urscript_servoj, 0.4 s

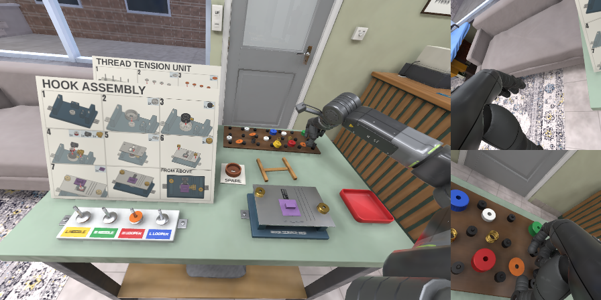R joints 115 91 -100 94 -118 71 -129, 457 -619 29, 0 0 -100, 71 -71 0, 21, tips 16 22 106, 17 72 108, 6 44 74, -10 40 66, -21 39 59. L joints 132 68 -68 100 92 -109 32, 418 368 313, 0 0 -100, -100 0 0, 96, tips 15 12 123, 21 -106 124, 4 -106 125, -13 -107 122, -28 -104 102. Torso joints 185. Base. Head -29 32. Camera 151 -44 416, 65 -41 -64, -48 -88 8
servoj([2.0028, 1.5877, -1.7472, 1.6383, -2.0575, 1.2408, -2.2472]) # right
rq_move(200) # right
set_thumb([0.016, 0.022, 0.106]) # right
set_index([0.017, 0.072, 0.108]) # right
set_middle([0.006, 0.044, 0.074]) # right
set_ring([-0.010, 0.040, 0.066]) # right
set_little([-0.021, 0.039, 0.059]) # right
servoj([2.3055, 1.1849, -1.1799, 1.7472, 1.6017, -1.8970, 0.5628]) # left
rq_move(0) # left
set_thumb([0.015, 0.012, 0.123]) # left
set_index([0.021, -0.106, 0.124]) # left
set_middle([0.004, -0.106, 0.125]) # left
set_ring([-0.013, -0.107, 0.122]) # left
set_little([-0.028, -0.104, 0.102]) # left
set_torso([0.185])
set_base([0.000, 0.000, 0.0000])
set_head([-0.5051, 0.5597])

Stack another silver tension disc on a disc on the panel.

servoj([2.0014, 1.5864, -1.7470, 1.6436, -2.0606, 1.2415, -2.2405]) # right
set_index([0.016, 0.072, 0.108]) # right
set_base([0.000, 0.000, -0.0001])
set_head([-0.5040, 0.5599])
